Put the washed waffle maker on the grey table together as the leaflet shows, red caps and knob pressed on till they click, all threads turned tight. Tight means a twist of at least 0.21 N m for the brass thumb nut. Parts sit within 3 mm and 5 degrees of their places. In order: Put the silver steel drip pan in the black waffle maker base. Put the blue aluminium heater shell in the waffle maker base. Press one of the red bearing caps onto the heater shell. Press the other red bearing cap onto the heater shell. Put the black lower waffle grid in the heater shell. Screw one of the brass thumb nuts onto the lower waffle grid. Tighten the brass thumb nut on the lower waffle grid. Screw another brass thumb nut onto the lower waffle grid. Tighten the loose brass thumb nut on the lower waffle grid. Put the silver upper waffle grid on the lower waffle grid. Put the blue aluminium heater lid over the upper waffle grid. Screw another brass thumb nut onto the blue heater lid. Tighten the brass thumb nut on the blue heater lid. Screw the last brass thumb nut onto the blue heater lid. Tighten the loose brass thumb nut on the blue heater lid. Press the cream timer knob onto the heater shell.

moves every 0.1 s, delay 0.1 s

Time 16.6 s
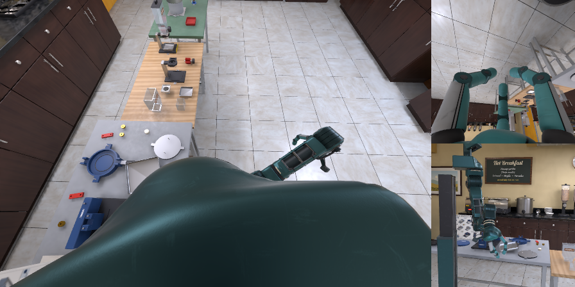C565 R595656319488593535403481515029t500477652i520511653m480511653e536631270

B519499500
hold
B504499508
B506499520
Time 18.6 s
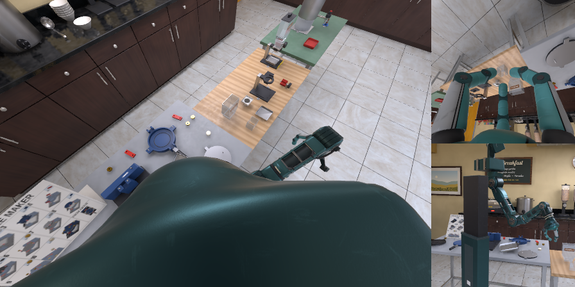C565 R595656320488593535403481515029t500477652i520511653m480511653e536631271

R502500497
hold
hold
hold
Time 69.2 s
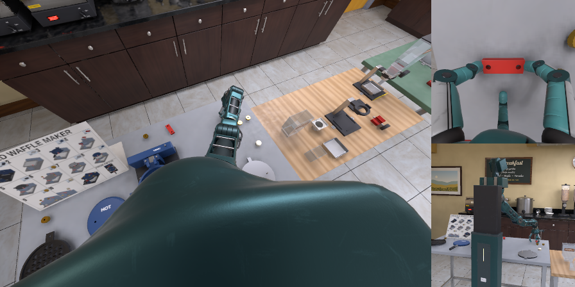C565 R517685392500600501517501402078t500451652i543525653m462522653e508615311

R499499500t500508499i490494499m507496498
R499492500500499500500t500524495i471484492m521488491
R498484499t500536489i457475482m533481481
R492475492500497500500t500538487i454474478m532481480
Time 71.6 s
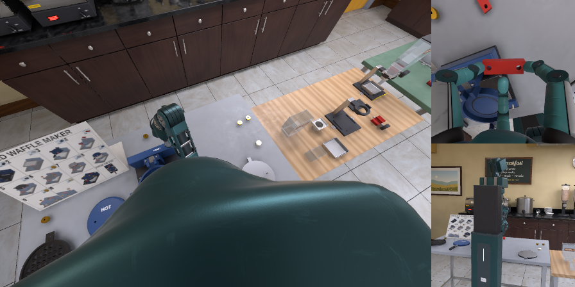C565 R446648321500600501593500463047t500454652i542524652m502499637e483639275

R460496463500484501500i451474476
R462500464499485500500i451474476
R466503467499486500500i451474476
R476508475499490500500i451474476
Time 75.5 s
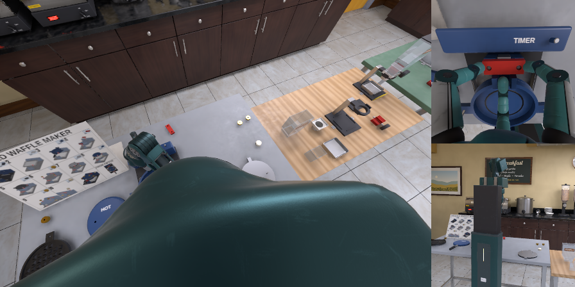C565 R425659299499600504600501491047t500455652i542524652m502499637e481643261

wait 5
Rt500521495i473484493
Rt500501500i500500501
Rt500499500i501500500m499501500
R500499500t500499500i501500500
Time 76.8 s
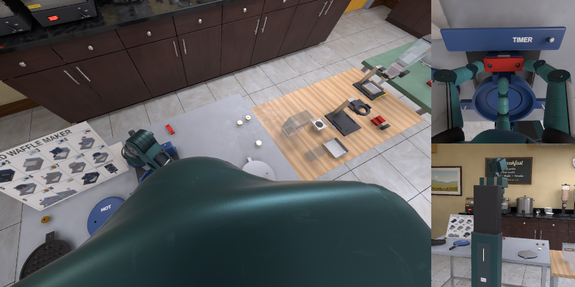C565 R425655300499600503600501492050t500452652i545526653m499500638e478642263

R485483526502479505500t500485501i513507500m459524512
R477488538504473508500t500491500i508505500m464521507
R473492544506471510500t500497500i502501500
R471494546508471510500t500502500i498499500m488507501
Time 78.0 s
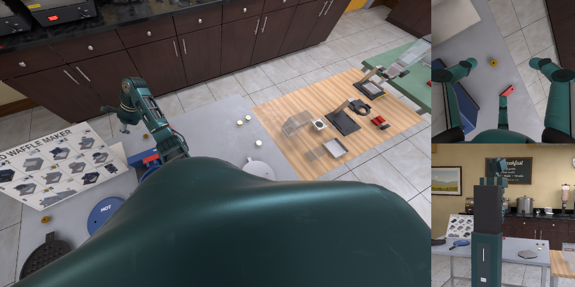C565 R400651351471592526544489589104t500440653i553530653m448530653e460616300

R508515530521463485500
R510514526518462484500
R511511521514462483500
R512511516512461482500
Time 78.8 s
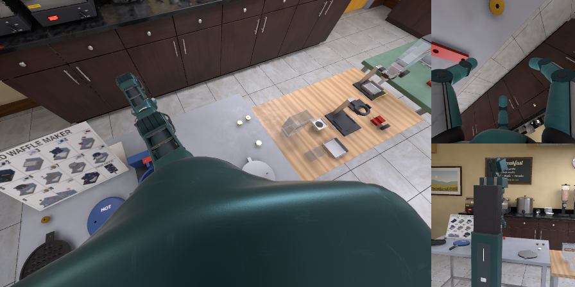C565 R409662370473591532432459560104t500440653i553530653m448530653e451597309

R526509491496461480500
R528509488493461480500
R532510485491461482500
R533511485491460484500
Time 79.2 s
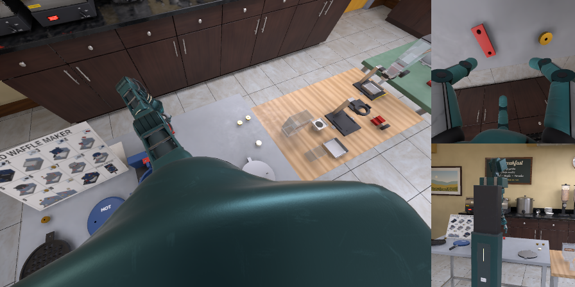C565 R420666366486598515402485512104t500440653i553530653m448530653e450597308

R530515490493460488500
R523517496495461493500
R516516501497470497500
R509514503500479499500
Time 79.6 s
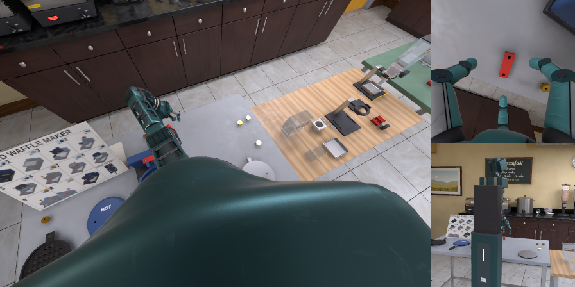C565 R432671362500600501410500456104t500440653i553530653m448530653e456612301

R504508502501489500500
R501503500
hold
hold
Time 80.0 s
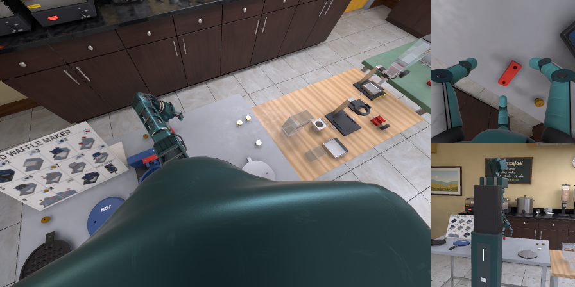C565 R435675363501600500421501439104t500440653i553530653m448530653e459617298

hold
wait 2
R499507504
R498515507499500500500
R499518506
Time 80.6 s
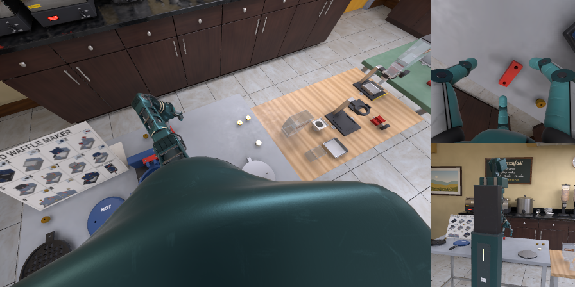C565 R434677364500600501420501440104t500440653i553530653m448530653e458616299

R499517503
R500514501
R500510500
R500506499
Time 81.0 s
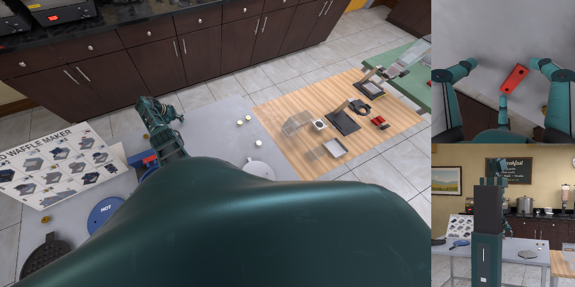C565 R434684365501600500420500440104t500440653i553530653m448530653e457612302

R500502500
hold
hold
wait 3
R500500500500501500500t500505500i496498500m504497500
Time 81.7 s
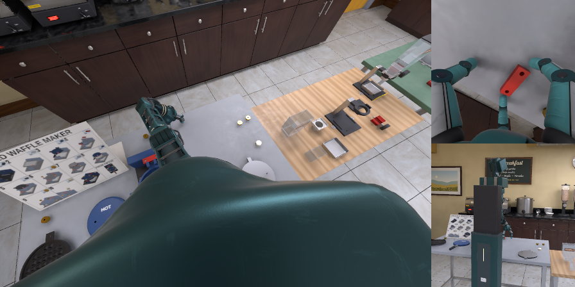C565 R434685365500600500420500440104t500440653i553530653m448530653e457611302

Rt500510500i491495500m509495500
Rt500510500i490494500m510494500
Rt500508500i490494500m510494500
Rt500505500i490494500m510494500
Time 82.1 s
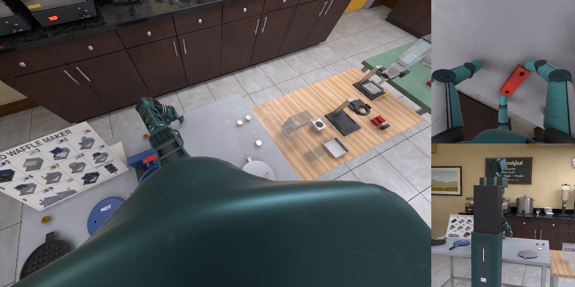C565 R434685365500600500420500440085t500449653i544526653m456525653e457611302

Rt500508500i500500499m500500499
Rt500511500i501501500m499501500
R500499500t500502499i495497499m505497499
R500493500t500510497i479488496m521488496
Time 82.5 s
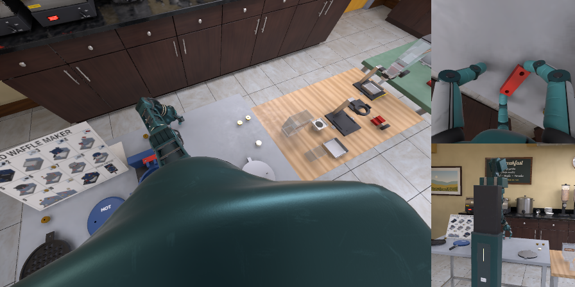C565 R434685365500600500420500440078t500459653i544525653m457525653e457611302

R500484500t500521492i464479487m536479487
R500474500t500531488i454474478m546474478
R500466500t500523491
R500460499t500509496
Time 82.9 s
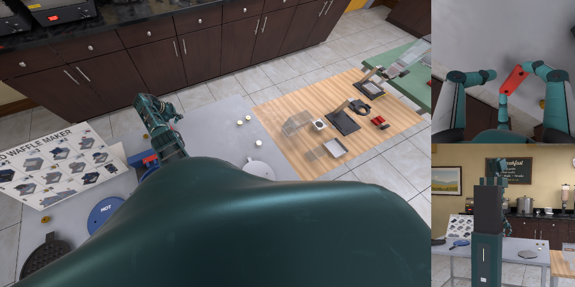C565 R434677365500600500420500440057t500483643i541524652m460523652e457613301

R501459499t500498502i457475479m543475479
R501459500t500492505i460477483m539477483
R500459501t500491505i464479486m536479486
R500459500t500493503i466480487m534480487
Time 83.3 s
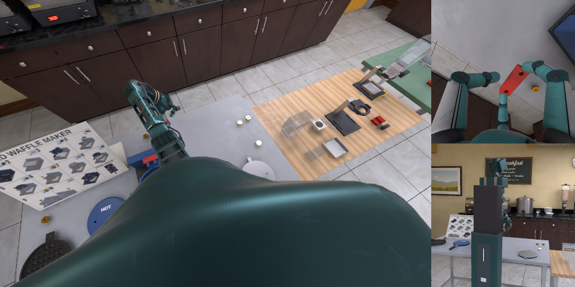C565 R434659365500600500420500440057t500483645i541524652m460523652e458613301

R500460500i466481488m533481488
R500468500t500500499i464479486m535480486
R500477500t500504498i462478484m538478484
R500489500t500506497i459476482m541477482
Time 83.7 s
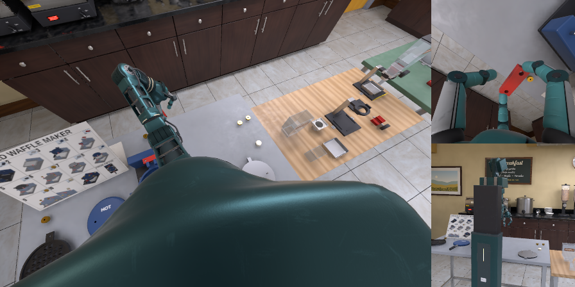C565 R434644365500600500420500440060t500479646i541524652m460523652e456609303

Rt500506498i458476481m542476481
R500500500t500502499m541476481
Rt500499501i460477483m540477483
Rt500495502i463479485m537479485
Rt500495502i464479486m535480486 B494500501
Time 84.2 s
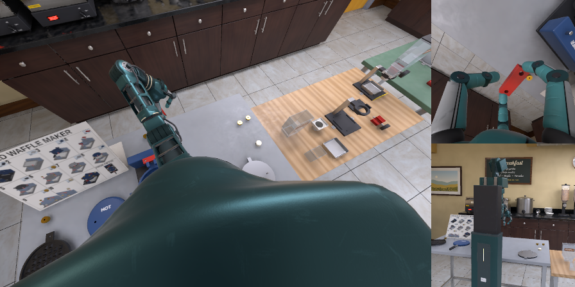C565 R434642365500600500420500440057t500484644i541524652m460523652e455608304

Ri465480487 B483500504
Rt500499500i464479486m536479485 B471500507
Rt500503499i461477484m539478483 B460500510
Rt500505498i459476482m541476481 B450499513
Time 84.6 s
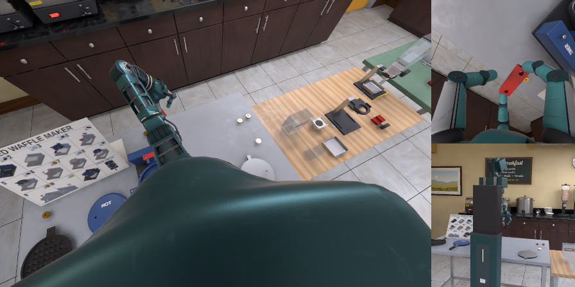C565 R434643364501600499420500440060t500479646i541524652m460523652e456608302

Rt500505498i458476481m542476481 B443499515
Rt500502499i459476482m541477482 B437499515
Rt500499501i461477483m539477483 B434499515
Rt500496502i462478485m537478485 B433499517
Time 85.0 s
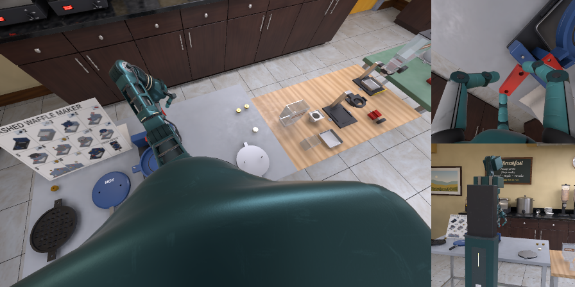C565 R434642365501600500420500440057t500484644i541524652m460523652e455608304

Rt500496502i463479486m536479485 B435499517
Rt500496501i464479486m535480486 B439499516
Rt500499500m536479486 B445499514
B453499512
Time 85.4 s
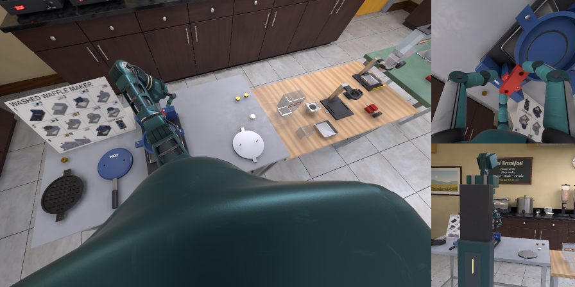C565 R434642365500600500420500440060t500480646i541524652m460523652e455608305

Rt500503499i461477484m539478484 B462500509
Rt500504498i459477482m540477482 B473500505
B486500503
Rt500501500i460477483m539477483
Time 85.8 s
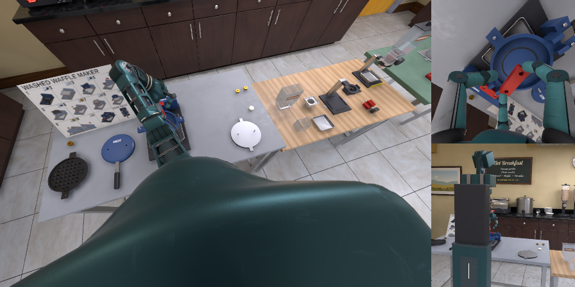C565 R434642365500600500420500440058t500482645i541524652m460523652e455608305

Rt500498501i461478484m538478484
Ri462478484
Rt500498501i463478485m537479485
hold
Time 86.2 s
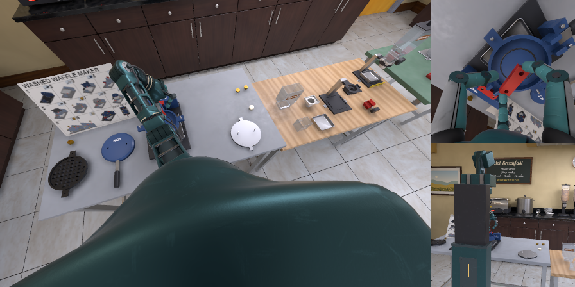C565 R434643365501600500420500440058t500482645i541524652m460523652e456608303

hold
hold
Ri463479486
hold
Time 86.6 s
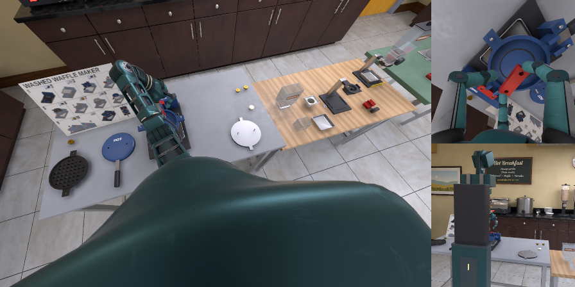C565 R434642365500600500420500440059t500481646i541524652m460523652e455608304

hold
hold
Rm536479485
hold
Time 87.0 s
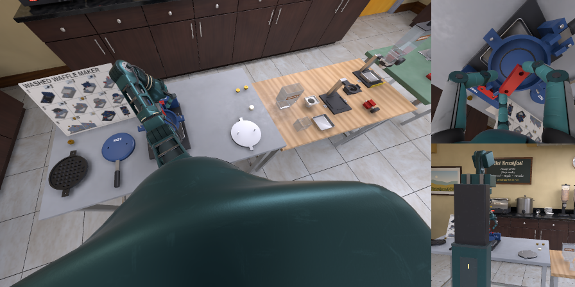C565 R434642365500600500420500440059t500481646i541524652m460523652e455608304

R500500500500499500500
R500501492500492500500
R499502483500483500500
R499505471500471500500
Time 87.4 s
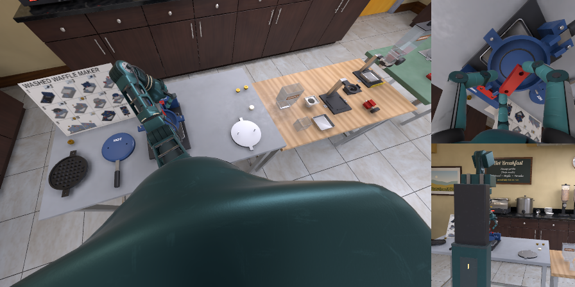C565 R434642364500600500422500437059t500481646i541524652m460523652e456610303

R499506463500462500500
R499507459500457500500
R499507458500456500500
R499508458499456500500
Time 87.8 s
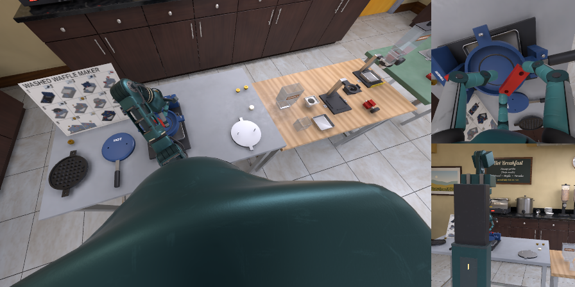C565 R434645350500600500463501407059t500481646i541524652m460523652e461624290

R499508461499458500500
R499508469500467500500
R500507479500478500500
R500505489499488500500
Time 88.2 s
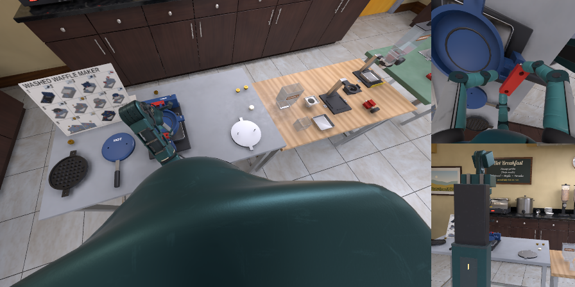C565 R433648334500600501521501402059t500481646i541524652m460523652e469634278

hold
hold
hold
hold
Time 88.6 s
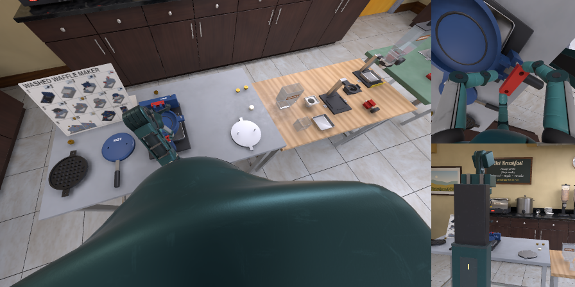C565 R433649331501600501531500405059t500481646i541524652m460523652e471636276

hold
hold
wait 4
R500508500
R499516501499499499500
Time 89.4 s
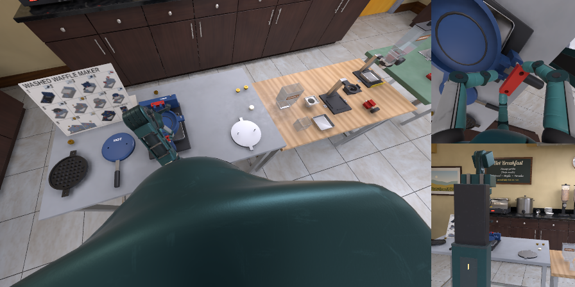C565 R433649331500600500531500405059t500481646i541524652m460523652e471636276

R500517501
R500512501
R500510500
R500508499
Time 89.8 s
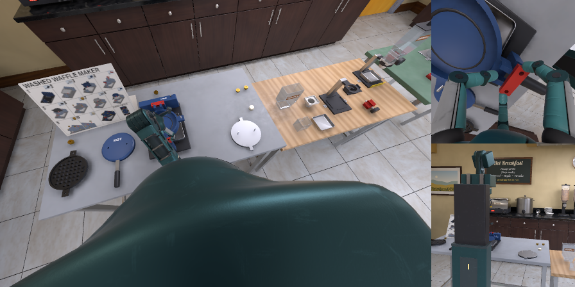C565 R433655331501600499532499405059t500481646i541524652m460523652e472637274

hold
R500501500
hold
hold
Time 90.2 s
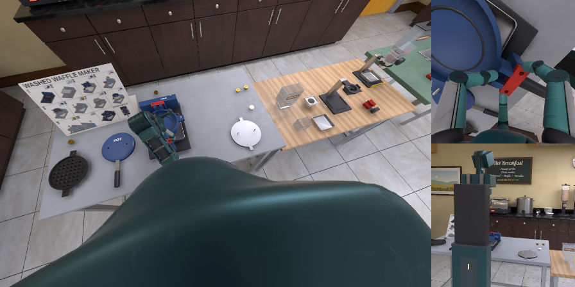C565 R433658331501600499532499405059t500481646i541524652m460523652e473638273

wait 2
R500503500
R500507500
R500510500
R500510500
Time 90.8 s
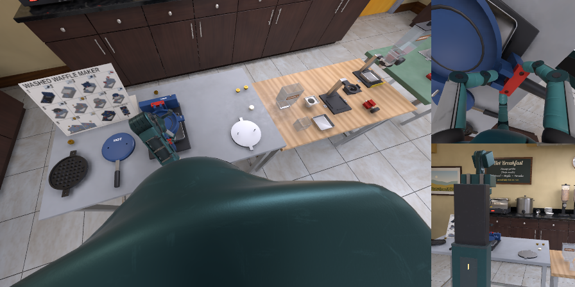C565 R433659331501600500532499405059t500481646i541524652m460523652e473638273

R500510500m536479486
hold
R500507500
R500504500
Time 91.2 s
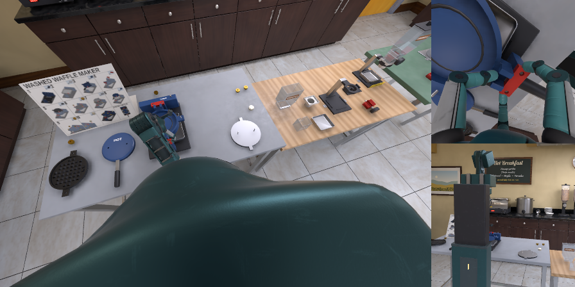C565 R433659332501600499532499405059t500481646i541524652m460523652e473638274

R500502500
R500500500
hold
hold
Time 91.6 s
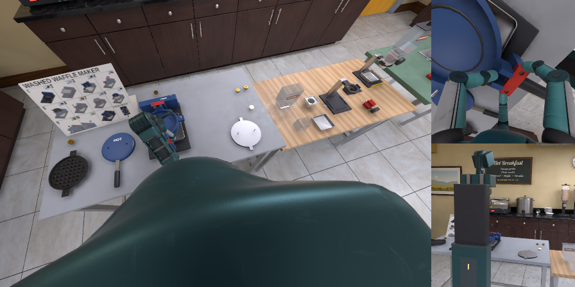C565 R433659331501600499532499405059t500481646i541524652m460523652e473638273

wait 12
R500500500500501500500t500499501i464479487m535480487
Rt500479508i482490498m517490498
Rt500443506i523513501m476514501
R500499500t500422492i547527489m450529488
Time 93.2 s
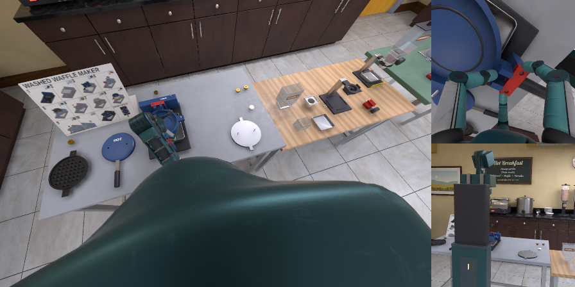C565 R433659331501600499531499405062t500477648i541524652m459523652e473638273

R500494500t500433482i555532481m447530483
R500485500i538522482m462522482
R500477500i516509490m485509490
R500473500
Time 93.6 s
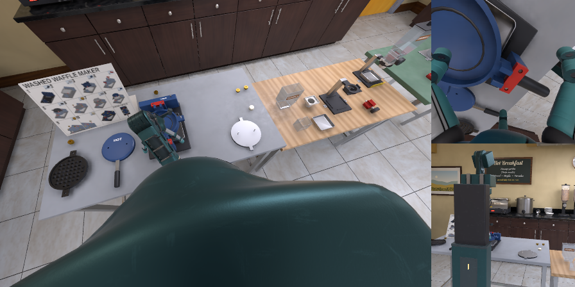C565 R433656331501600499531499405148t500401642i592553640m410552640e473637274

R500476500t500496496
R500483500t500499498i499500500
R500491500
R500497500
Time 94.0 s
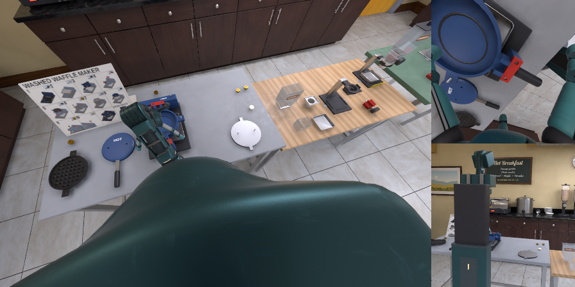C565 R433646331501600500531499405148t500393636i595555637m405555637e469634278

hold
hold
hold
B503500506
B508500517
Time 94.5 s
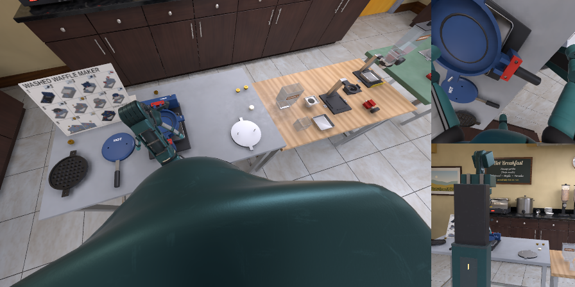C565 R433645331501600499531499405148t500392635i595555637m405555637e468634279

B514500531
R498501501 B520501543
R498501501500499500500 B526501553
B530502561
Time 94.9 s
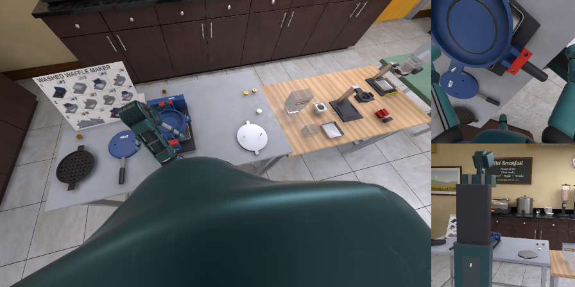C565 R433645331501600499531499405148t500392635i595555637m405555637e468634279

B533502569
R499500500 B535502575
B537503577
B537503579
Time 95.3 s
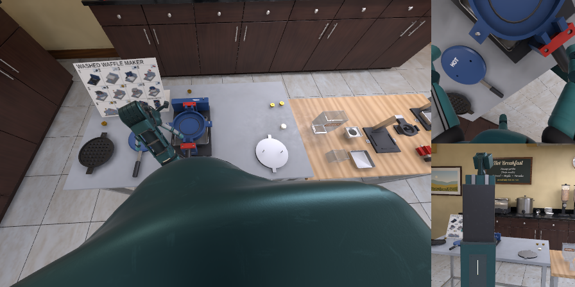C565 R433645331501600499532499405148t500392635i595555637m405555637e468634279

B537503577
B536503573
R500500499 B534502569
B530502561
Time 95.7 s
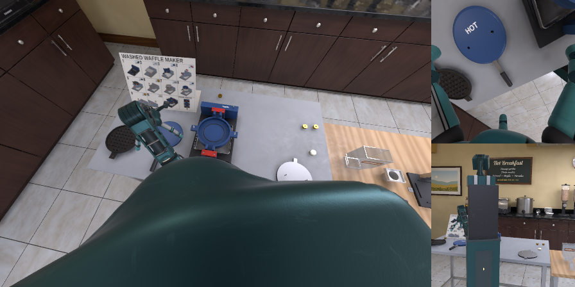C565 R433645331501600499532499405148t500392635i595555637m405555637e468634278

B526502554
B521501544
B515501531
B509501519
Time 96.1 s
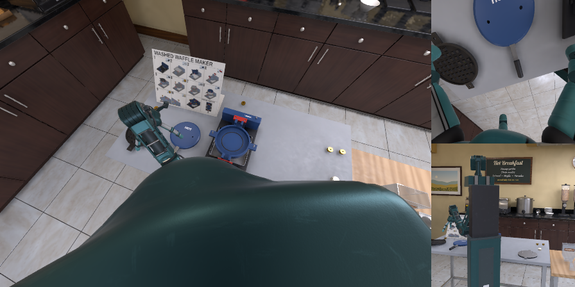C565 R433646330501600499532499405148t500392635i595555637m405555637e469634278

R502499500
hold
hold
hold
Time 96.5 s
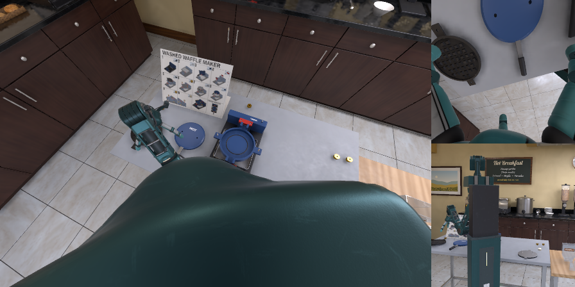C565 R433646331501600499532499405148t500392635i595555637m405555637e469634279

hold
R498501501
R492504505
R483508511501499500500
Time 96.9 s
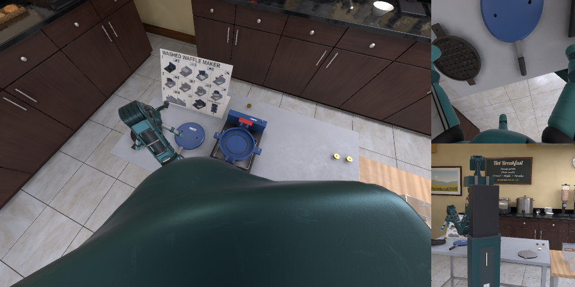C565 R433646331501600499532499405148t500392635i595555637m405555637e469634279

R473513518502499501500
R464518523502499501500
R460521526502499501500
R459522527502498501500
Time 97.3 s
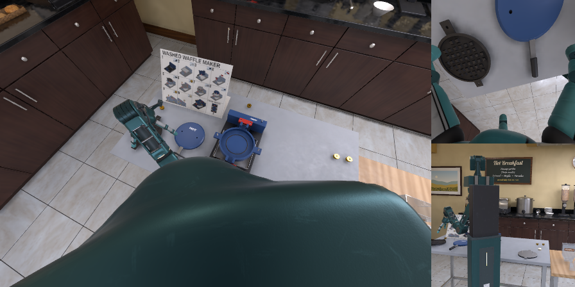C565 R422651338501600501533501406148t500392635i595555637m405555637e464631281

R459523526503498502500
R460524526
R463526525503499502500
R466526522
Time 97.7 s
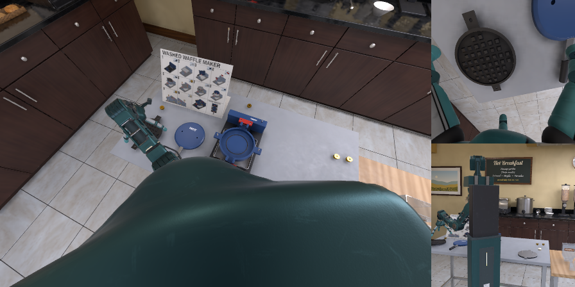C565 R405661349500600503535503406148t500392635i595555637m405555637e456624286

R476523515502499502500
R486517509
R495510504
hold
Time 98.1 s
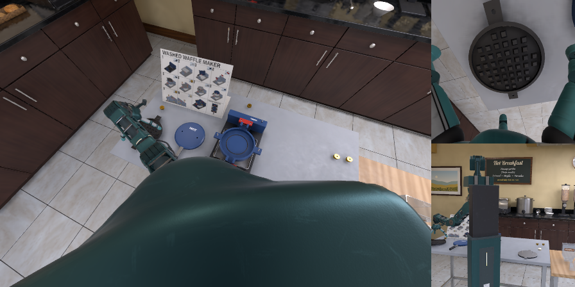C565 R395670355499600504536505407148t500392635i595555637m405555637e450616291

hold
hold
hold
hold
